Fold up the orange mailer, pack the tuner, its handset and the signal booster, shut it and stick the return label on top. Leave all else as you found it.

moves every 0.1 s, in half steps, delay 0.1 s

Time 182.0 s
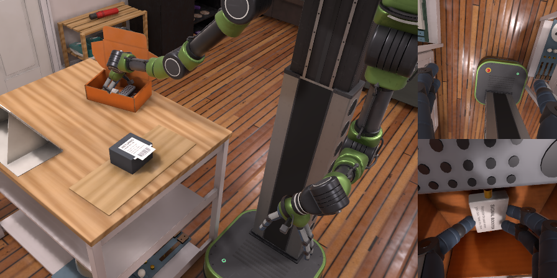C539 R399757650459590515466500406038t500475645i512532646m488526646e483679579 L567734428497600496419500558126t500575645i512426647m488426647e628699490

Rt500498500i500502500m500503500
Rt500497500i500503500m500504500
Rt500495500i500505500m500506500
Rt500486500i500509500m500513500
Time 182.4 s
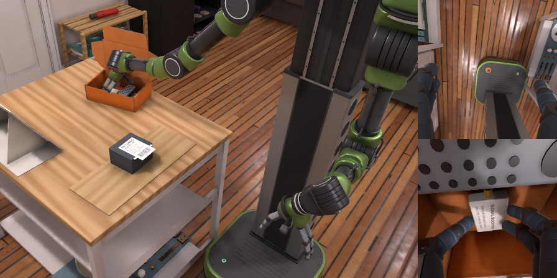C539 R399757650459590515466500406042t500472645i512535646m488528646e483678579 L567734428497600496419500558126t500575645i512426647m488426647e628699490

Rt500488500i500506500
Ri500502500m500507500
Ri500498500
R502496501
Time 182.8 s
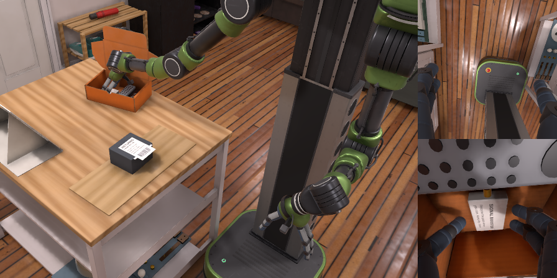C539 R399757650460590515466500406063t500460645i512541646m488539646e483678579 L567734428497600496419500558126t500575645i512426647m488426647e628699490

R504492499
R504480499
R505456497
R504426499500500500500
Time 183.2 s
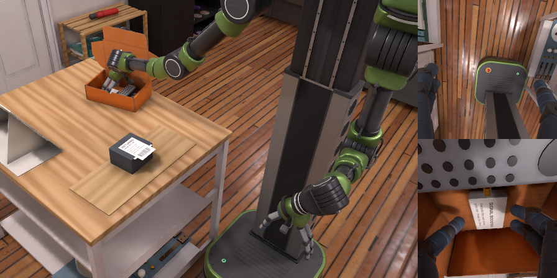C539 R399755650460590515466500406063t500460645i512539646m488539646e484679578 L567734428497600496419500558126t500575645i512426647m488426647e628699490

R504402499
R504392499
R502398499
R502418499
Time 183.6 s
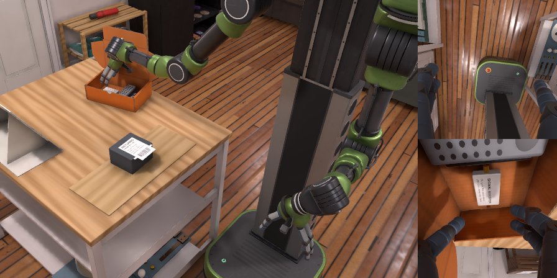C539 R399740650460590515466500406063t500460645i512539646m488539646e487682576 L567734428497600496419500558126t500575645i512426647m488426647e628699490

R502448501
R502474501
hold
hold
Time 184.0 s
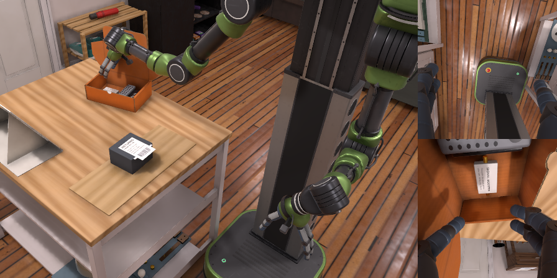C539 R399731649460590515466500406063t500460645i512539646m488539646e487682576 L567734428497600496419500558126t500575645i512426647m488426647e628699490

hold
R480496453489490503500t500505500i500495500m500495500 L484496477484518514500t500494500i500505500m500505500
R460494406479482507500t500508500i500493500m500493500 L464494450470538527500t500488500i500512500m500512500
R446492366470474510500t500504500i500497500m500497500 L446486433456552538500t500488500
R448488354470470512500t500502500i500498500m500498500 L440482427451556540500t500489499i500510499m500511499
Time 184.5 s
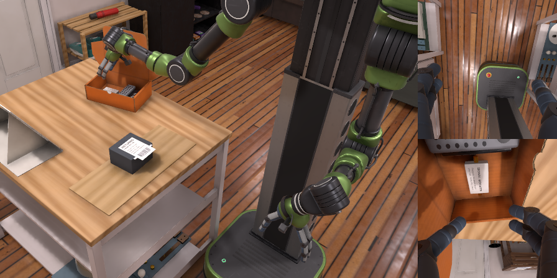C539 R397731643458590509470495405056t500463645i512536646m488536646e487683575 L564734425490599489424500565121t500570646i512431647m488431647e628699490

R453484350468468512500t500505500i500495500m500495500 L438474431447556541500t500489500i500510500m500511500
R459480349468466512500t500505500i500495500m500495500 L439468435445554541500t500488500i500511500m500511500
R466476349468464512500t500505500m500495500 L442458442442554542500t500487500i500511500m500512500
R472472349470464512500t500502500i500499500m500499500 L442454448443552540500t500488500i500511500m500512500
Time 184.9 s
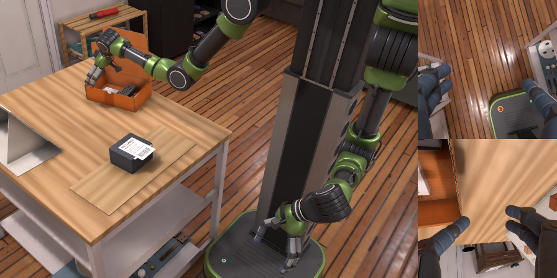C539 R388729618453587485487477404047t500468645i512532646m488532646e488685569 L553730413462587470448507585093t500555645i512444647m488445647e626699487

R479468347470462510500t500507498i500495499m500495499 L447450454441550540500t500488500i500511500m500512500
R485462348472462511500t500502500i500499500m500499500 L449446459439550539500t500488500i500511500m500512500
R493460348472460511500t500506498i500495499m500495499 L454442464437548538500t500488500i500511500m500512500
R499458348471458513500t500498501i500500501m500500501 L459438470436548536500t500488500i500512500m500512500
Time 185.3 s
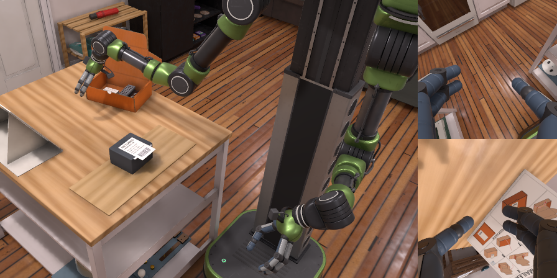C539 R383724592453580461509461408038t500473644i512528646m488528646e489687564 L542721404433563460471528592066t500541645i512457647m488459647e624700485

R509454349471458513500 L465436478434546535500t500495500i500512500m500505500
R517450351471456513500 L469436483434544533500t500495500i500505500m500505500
R525446353472456511500 L476438489433544533500t500499500m500501500
R531444355474454511500t500499500 L481438495431542532500t500495499i500502499m500504499
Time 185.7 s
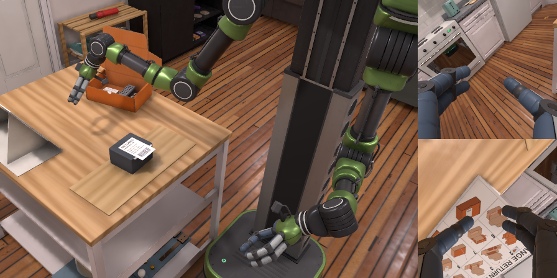C539 R383717566460569439533449421039t500472645i512528647m488528647e491689559 L535710400413532463486556582046t500532646i512469647m488468647e622700482

R540442358474454511500 L488442499429542532500t500499500i500503500m500503500
R547440362473452513500 L493444502429540532500t500496499i500504499m500503499
R556436366473452515500 L498448508427538529500t500501500i500502500m500501500
R564434370473450515500 L503454511427536529500
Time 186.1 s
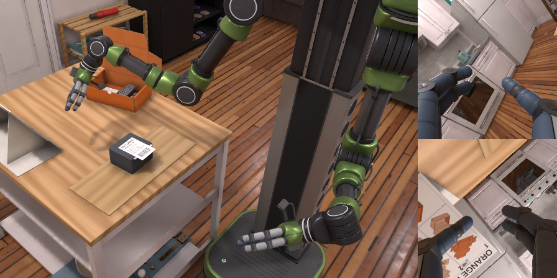C539 R389707541475556421555442440040t500471645i512528647m488528647e493691555 L532700399402503479491582556040t500529645i512471647m488472646e621700479

R571432374475450516500 L509460513424534526500
R577432380475450516500 L513466514424534526500
R588432386475448516500 L517472515423532524500
R595430392474448518500 L518480516423530524500
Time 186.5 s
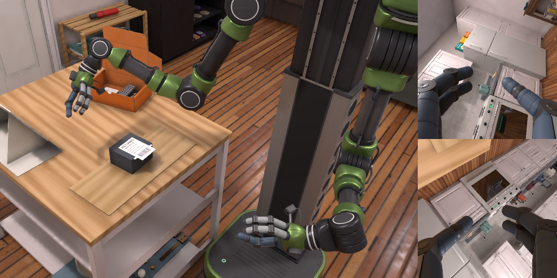C539 R401696519495543410574441468040t500471645i512528647m488528647e496692551 L532692402401483503484597519040t500529645i512472646m488472646e619700476

R603428400474446520500 L522488517421528521500
R607428408474446520500 L525494513419528521500
R615430416474444520500 L526502511420526519500
R621430424473444522500 L527510508418526517500
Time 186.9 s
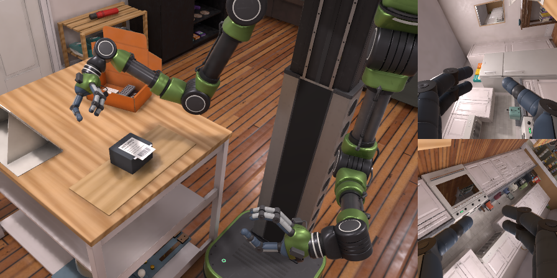C539 R417684501519530407585447500040t500471645i512528647m488528647e500694548 L535689405407478529471593479040t500529645i512472646m488472646e619700473

R627432434473442523500 L528516504418524517500
R631430441473442523500 L530522498417522514500
R636432453471442523500 L529528494417520514500
R633438463473444523500 L527532487416518512500
